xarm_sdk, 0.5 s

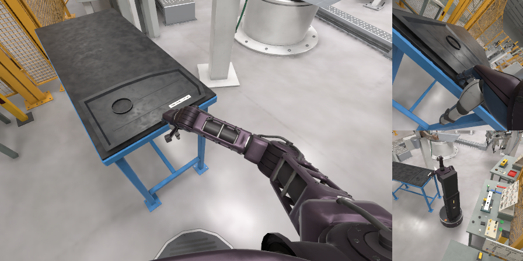R 546 27 29, 12 6 -99, 85 51 13, 78, tips 13 -10 103, 20 85 106, 5 75 105, -8 33 55, -18 32 51. Base. Head -8 55. Camera 117 -14 605, 57 -8 -82, -14 -99 0
arm.set_servo_cartesian([545.6, 27.4, 28.6, 172.6, 0.5, 120.6])
arm.set_gripper_position(821)
arm.move_thumb(13.0, -10.4, 103.0)
arm.move_index(19.6, 85.2, 105.6)
arm.move_middle(4.8, 74.9, 105.1)
arm.move_ring(-7.9, 33.2, 55.5)
arm.move_little(-17.8, 32.3, 50.6)
base.move(0.0, 0.0, 0.0)
head.move(-8.1, 55.0)

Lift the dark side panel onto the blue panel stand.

arm.set_servo_cartesian([536.7, 7.8, 52.5, 172.8, 0.3, 119.4])
arm.set_gripper_position(567)
arm.move_thumb(13.0, 6.6, 105.0)
arm.move_index(19.5, 72.4, 105.2)
arm.move_middle(5.3, 72.4, 105.0)
arm.move_ring(-8.0, 33.4, 56.0)
arm.move_little(-17.7, 32.5, 50.7)
base.move(0.7, 0.3, 0.1)
head.move(-8.0, 54.9)
